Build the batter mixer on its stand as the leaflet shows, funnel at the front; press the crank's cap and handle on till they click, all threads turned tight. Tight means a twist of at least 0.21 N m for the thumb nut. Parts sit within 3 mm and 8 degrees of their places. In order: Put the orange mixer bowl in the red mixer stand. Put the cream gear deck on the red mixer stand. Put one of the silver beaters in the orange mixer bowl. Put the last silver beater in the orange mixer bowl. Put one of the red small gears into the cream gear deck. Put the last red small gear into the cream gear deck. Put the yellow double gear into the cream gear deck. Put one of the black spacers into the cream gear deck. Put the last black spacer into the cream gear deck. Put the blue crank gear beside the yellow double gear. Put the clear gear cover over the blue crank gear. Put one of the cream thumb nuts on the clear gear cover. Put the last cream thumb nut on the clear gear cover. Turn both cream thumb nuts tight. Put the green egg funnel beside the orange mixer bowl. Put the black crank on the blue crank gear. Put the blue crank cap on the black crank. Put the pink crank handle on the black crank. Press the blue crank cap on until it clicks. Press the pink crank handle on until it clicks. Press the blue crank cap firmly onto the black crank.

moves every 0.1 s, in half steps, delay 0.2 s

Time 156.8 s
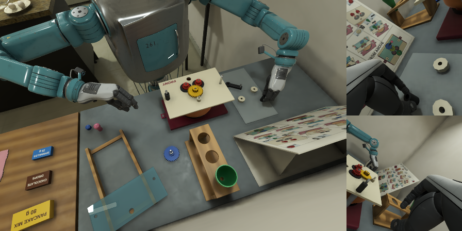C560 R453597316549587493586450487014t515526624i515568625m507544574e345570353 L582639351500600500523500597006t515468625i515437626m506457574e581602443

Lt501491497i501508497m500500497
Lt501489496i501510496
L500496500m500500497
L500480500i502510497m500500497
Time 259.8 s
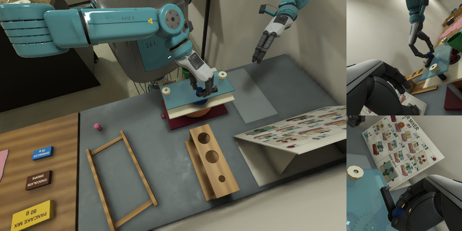C560 R509601333501600500573500432018t515529625i524562625m507561625e422538325 L563597363473587458548550572036t516479625i523428625m507428625e586568470

R494464497t500490500i500511500m500512500e486482507
R467464486500496500500t500492500e454484502
R439476471500494500500i499505500m500506500e424500493
R418496460500494500500t500499500e403516488
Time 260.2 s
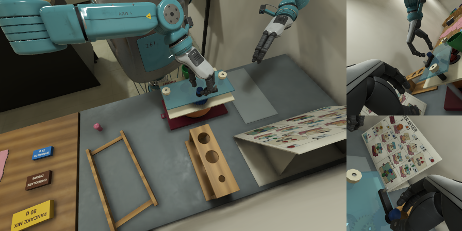C560 R508596333501600500573499432034t515522625i524571626m507571625e418535326 L563597363473587458548550572036t516479625i523428625m507428625e586569470

R410516457500494500500e397530489
R408526458500494500500e395538494
R407530461501494502500e394542502
R404532465501494502500e395548511
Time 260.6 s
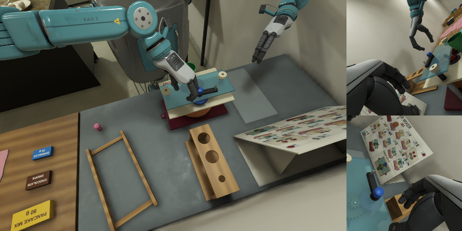C560 R488597324502600500577499436040t515519625i523574626m507574625e397541324 L563597363473587458548550572036t516479625i523428625m507428625e586569470

R402532468501494502500e393552520
R402530473498494501500e396556530
R400530478498494501500e397560541
R400530483501494502500
